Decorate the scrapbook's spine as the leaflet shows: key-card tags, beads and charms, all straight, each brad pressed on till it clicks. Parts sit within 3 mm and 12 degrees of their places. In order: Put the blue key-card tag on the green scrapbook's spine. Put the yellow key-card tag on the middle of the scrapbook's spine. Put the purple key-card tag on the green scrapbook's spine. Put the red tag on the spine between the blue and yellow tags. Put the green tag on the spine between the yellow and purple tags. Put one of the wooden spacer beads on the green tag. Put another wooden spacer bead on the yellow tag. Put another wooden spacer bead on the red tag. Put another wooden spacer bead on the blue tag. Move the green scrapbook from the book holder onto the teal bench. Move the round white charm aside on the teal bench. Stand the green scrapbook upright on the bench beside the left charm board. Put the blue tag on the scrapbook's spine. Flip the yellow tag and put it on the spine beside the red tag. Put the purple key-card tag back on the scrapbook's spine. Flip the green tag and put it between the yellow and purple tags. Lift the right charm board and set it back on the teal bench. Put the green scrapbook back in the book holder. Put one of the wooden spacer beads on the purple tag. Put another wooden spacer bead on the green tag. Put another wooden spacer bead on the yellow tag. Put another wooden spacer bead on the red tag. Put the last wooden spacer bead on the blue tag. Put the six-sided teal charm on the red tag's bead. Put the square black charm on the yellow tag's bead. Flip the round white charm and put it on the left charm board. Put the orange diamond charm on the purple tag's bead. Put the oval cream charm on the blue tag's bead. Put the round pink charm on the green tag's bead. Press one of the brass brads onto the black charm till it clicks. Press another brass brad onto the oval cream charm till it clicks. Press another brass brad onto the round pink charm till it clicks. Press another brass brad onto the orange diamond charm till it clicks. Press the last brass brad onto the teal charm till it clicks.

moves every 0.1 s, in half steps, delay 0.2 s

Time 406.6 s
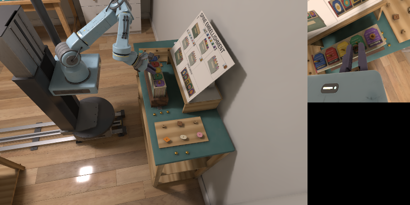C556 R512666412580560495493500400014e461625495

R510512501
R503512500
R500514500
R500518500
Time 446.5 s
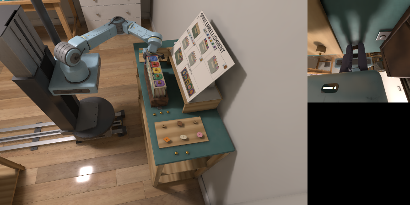C556 R497715473473596489539500408014e447675529

R501500496
R501498499500502497500
R503488500501504493500
R501478501502504486500e495492506
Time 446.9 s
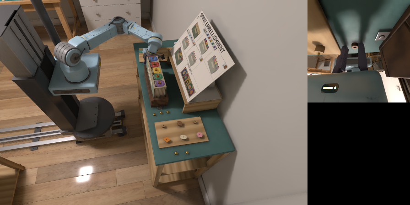C556 R497715472473595489539500408026e448675528

R501478501505508477500e488496510
R500482500506510470500e481498515
R497488500507510469500e478500518
R496496502507512469500
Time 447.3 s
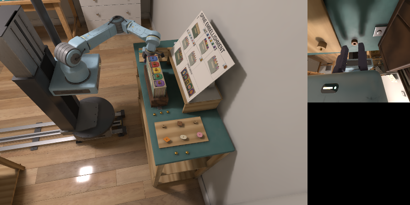C556 R498711472482598491535498406026e446674530

R497498500507512469500
R496498499507512466500
R496498499506512467500
R496498502507510469500e472520515
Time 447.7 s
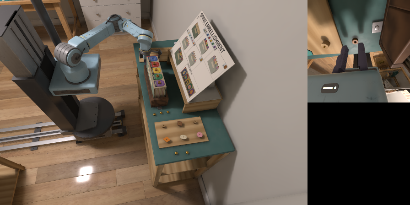C556 R497710472506600497526496404026e441674534

R496496499508510467500
R496498499507512469500
R494498500506512467500
R494494500506512467500
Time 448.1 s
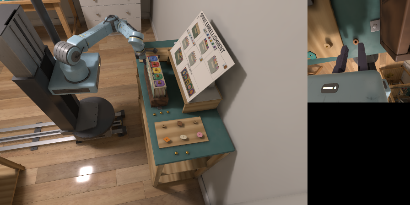C556 R496709472530595501517496402026e435678537

R496494499507512469500
R496496499506510470500e474524511
R496496499505508474500
R497496500503506481500
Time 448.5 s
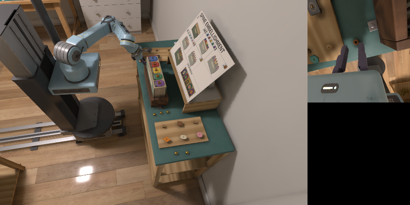C556 R495708472552585502507498400026e428681540

R499496499502504489500
hold
R500500500500500500500
hold
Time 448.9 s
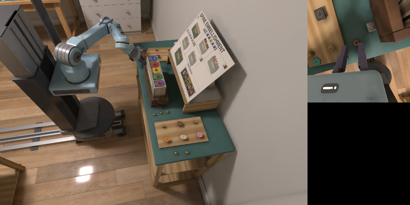C556 R494707471564577501502500400026e424685542

R503502500
R510514498
R517528496
R515530498
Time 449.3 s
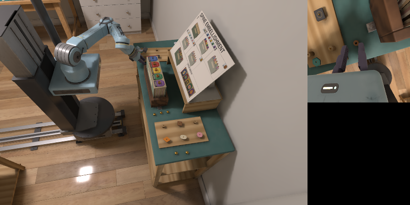C556 R495708471564577501502500400026e424685542

R510526501e501522496
R506518505e497520497
R503508508e493508502
Re494506500
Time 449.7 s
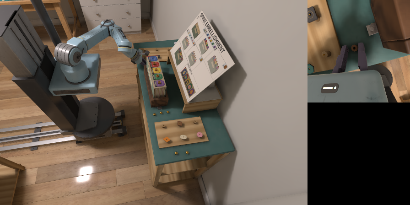C556 R497714471564577501501500400026e425689541

hold
hold
R500500500500500500486
hold
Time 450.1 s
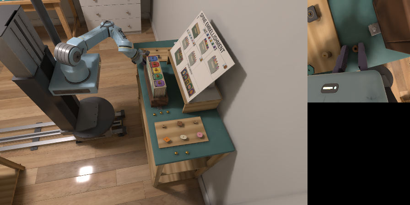C556 R498714472564577501501500400026e424691541

hold
hold
R500500500500500500494
hold
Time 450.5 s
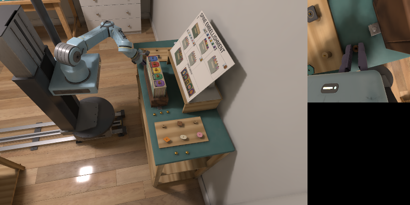C556 R498714472564577501501500400015e424691541

R499498499
R499484499
R500466497
R503444494
